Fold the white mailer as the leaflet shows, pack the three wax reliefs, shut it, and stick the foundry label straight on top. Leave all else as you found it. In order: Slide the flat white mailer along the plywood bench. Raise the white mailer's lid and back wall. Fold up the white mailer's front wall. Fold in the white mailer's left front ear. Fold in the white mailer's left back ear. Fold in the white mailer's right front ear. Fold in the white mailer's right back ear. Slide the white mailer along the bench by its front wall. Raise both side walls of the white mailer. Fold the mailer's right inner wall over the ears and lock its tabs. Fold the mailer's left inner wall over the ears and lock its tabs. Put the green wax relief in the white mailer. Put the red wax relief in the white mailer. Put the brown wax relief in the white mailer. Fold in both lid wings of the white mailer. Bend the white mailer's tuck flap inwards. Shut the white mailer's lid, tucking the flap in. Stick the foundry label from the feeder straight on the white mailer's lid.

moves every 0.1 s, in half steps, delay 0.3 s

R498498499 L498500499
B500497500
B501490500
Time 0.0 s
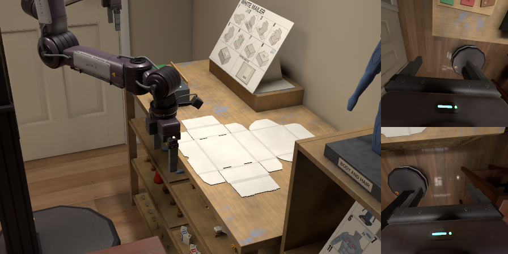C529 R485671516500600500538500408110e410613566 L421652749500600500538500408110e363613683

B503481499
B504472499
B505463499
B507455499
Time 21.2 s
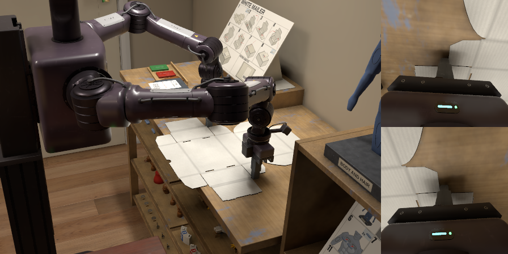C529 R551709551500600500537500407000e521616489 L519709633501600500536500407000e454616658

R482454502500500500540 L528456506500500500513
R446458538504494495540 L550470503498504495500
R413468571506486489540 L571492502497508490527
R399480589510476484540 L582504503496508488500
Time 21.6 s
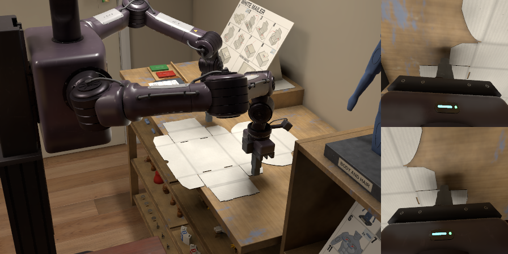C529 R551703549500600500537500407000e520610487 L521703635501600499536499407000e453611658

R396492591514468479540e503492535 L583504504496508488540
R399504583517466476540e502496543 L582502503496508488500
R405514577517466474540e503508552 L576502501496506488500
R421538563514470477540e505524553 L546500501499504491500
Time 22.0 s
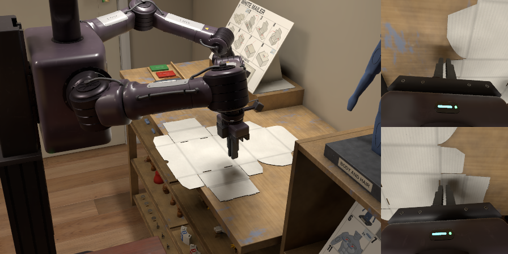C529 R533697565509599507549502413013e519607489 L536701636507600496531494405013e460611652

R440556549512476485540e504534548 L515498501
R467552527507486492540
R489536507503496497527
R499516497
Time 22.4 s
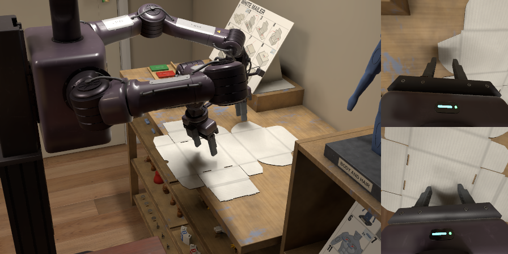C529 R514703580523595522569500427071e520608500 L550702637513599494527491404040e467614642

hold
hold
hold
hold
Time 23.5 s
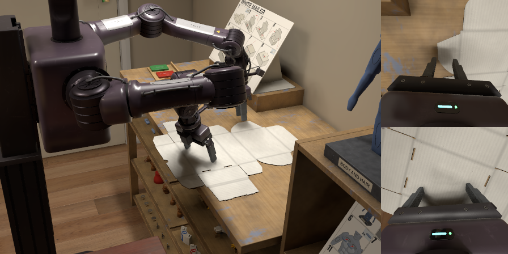C529 R511708583525593525571500430105e520613503 L550702637514599494527491404040e467614642

L498542506491498520500e551546410
L503534497493500514500e541538419
L505516491e520524456
L500508489
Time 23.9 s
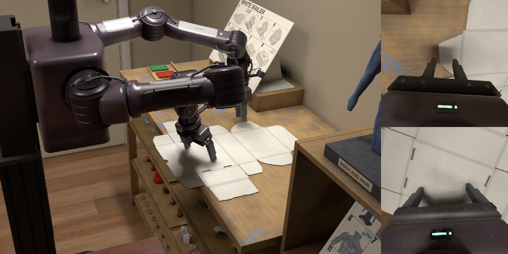C529 R511708583525593525571500430105e520613503 L549705638508599492528490404040e470616639

L500504487
L501504485
R498516495 L501502485
L498500487
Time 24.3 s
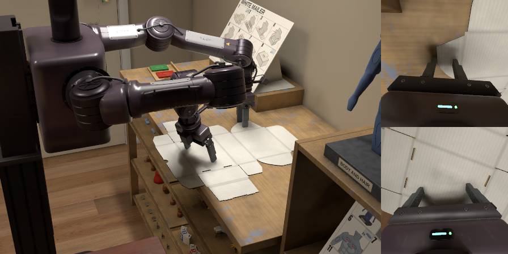C529 R511708583525593525571500430105e520613504 L551708636504599490528489405040e475621629

hold
L494498492500500489500
R499516496 L494492492502500477500
L499486491502500471500
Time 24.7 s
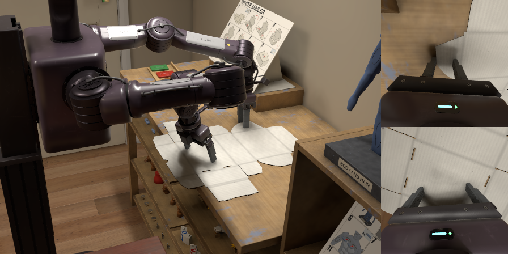C529 R511708583525594525571500429105e520613504 L551708635504599491528490405041e476621627

L503482491499498466500
L503482492492494468500
L501480496482492479500
L501478496474496491488
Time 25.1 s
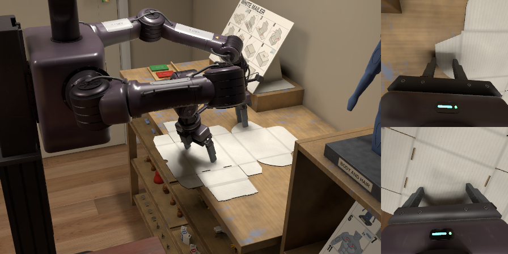C529 R511708583525594525571500429105e520613503 L551707634520598493527487405040e467618644

L502480494465504496500
L501484496456508497486
L499490502446510496500
L498492506444510495500
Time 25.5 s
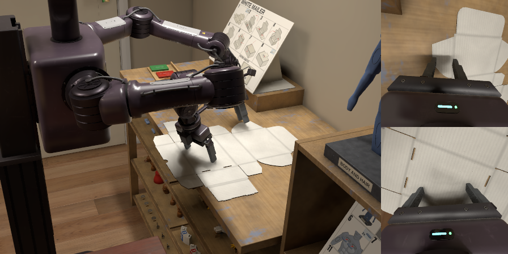C529 R511708583525594525571500429105e520613503 L552702633534592480528470409040e457620656

L498496506465506496500
hold
hold
L499500497500500500500
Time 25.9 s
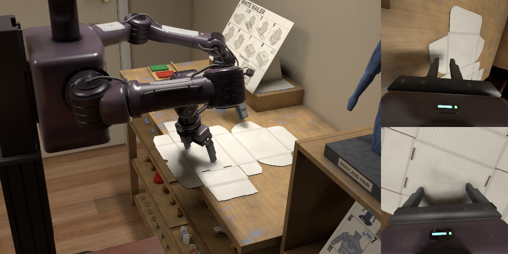C529 R511708583525594525571500429105e520613503 L552701634534577446521438425026e454626658

hold
hold
L498498499503502503510
L494496506518504515500
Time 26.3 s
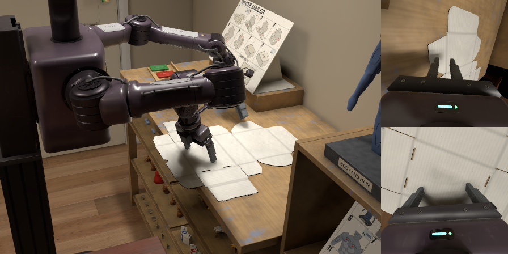C529 R511708583525594525571500429105e520613504 L552700634534575444520436426026e454627658

L490492516536506525514
L492496516546506525500
L493506514550502520500
L492520510552498514500
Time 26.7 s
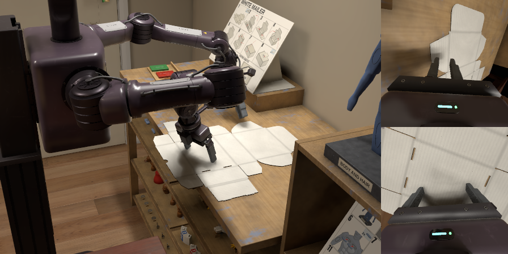C529 R511708583525594525571500429105e520613503 L551700635527582450522444420026e457625655

L494526504550498507500
L497518501533500503500
hold
L497500501
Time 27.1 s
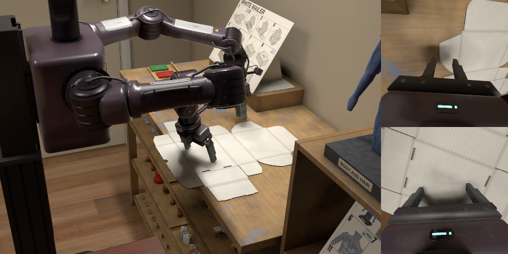C529 R511708583525594525571500429105e520613504 L550703638514598484527481406040e466617645

hold
L498502499499500502500
L499512496496500511500
L501522492493500519500e550532407
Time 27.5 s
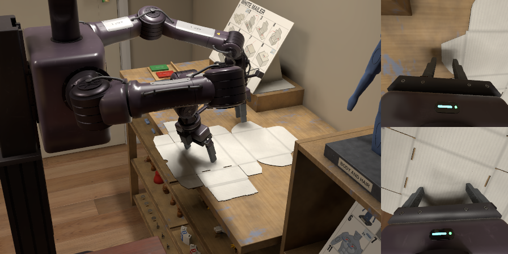C529 R511708583525594525571500429105e520613504 L549704638513599493527490404040e468616642

L507518487495500513500e540528417
L507512486e518522453
L500508487
L500504487
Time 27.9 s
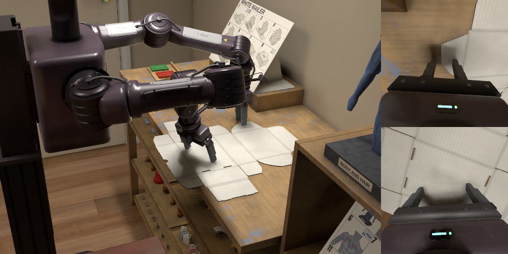C529 R511708583525594525571500429105e520613504 L550707637504599490528489405040e473619633

L500504487
L500502487500502500500
L500500489
hold
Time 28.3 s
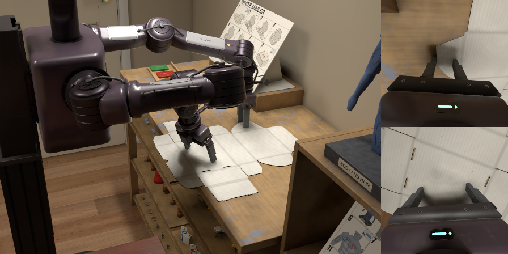C529 R511708583525594525571500429105e520613504 L551708635504599490529490405040e476622627

L494498492500500489500e476484555
L494492492502500477500e451478604
L499486491500502470500e442496605
L501482490497498467500
